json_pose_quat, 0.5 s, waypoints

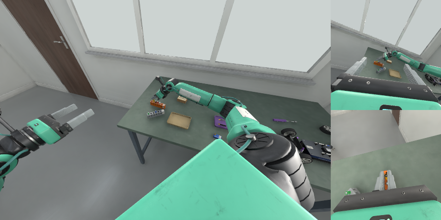R 728 -359 878, 60 37 -71, 53 -85 0, 9. L 522 41 1129, 44 -90 -7, -87 -44 22, 110. Camera 122 -48 1404, 59 -41 -70, -57 -82 0
{"right": {"position": [0.728, -0.359, 0.878], "rotation": [0.104, -0.888, -0.254, -0.368], "gripper": 0.009}, "left": {"position": [0.522, 0.041, 1.129], "rotation": [0.423, 0.661, -0.315, 0.534], "gripper": 0.110}}

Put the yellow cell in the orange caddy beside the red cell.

{"right": {"position": [0.728, -0.358, 0.865], "gripper": 0.000}, "left": {"rotation": [0.423, 0.660, -0.315, 0.534]}}
